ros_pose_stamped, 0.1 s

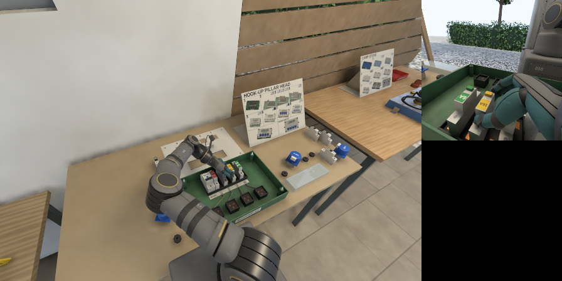R 412 -160 70, -8 -68 -73, -99 -1 12, 39, tips 15 11 105, 17 63 105, 5 63 105. Base. Camera 13 125 731, 65 -30 -70, -43 -90 0
pose: {position: {x: 0.4119, y: -0.1597, z: 0.0701}, orientation: {x: 0.675, y: -0.640, z: 0.219, w: 0.295}}
gripper: {position: 0.0394}
thumb: {thumb_x: 0.0147, thumb_y: 0.0109, thumb_z: 0.1046}
index: {index_x: 0.0169, index_y: 0.0632, index_z: 0.1054}
middle: {middle_x: 0.0045, middle_y: 0.0626, middle_z: 0.1049}
base: {forward: 0.0000, left: 0.0000, turn_left: 0.000}

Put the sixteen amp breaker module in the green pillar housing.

pose: {position: {x: 0.4119, y: -0.1590, z: 0.0728}, orientation: {x: 0.674, y: -0.641, z: 0.218, w: 0.294}}
gripper: {position: 0.0244}
thumb: {thumb_x: 0.0138, thumb_y: 0.0338, thumb_z: 0.1005}
index: {index_x: 0.0169, index_y: 0.0493, index_z: 0.1022}
middle: {middle_x: 0.0042, middle_y: 0.0542, middle_z: 0.1033}
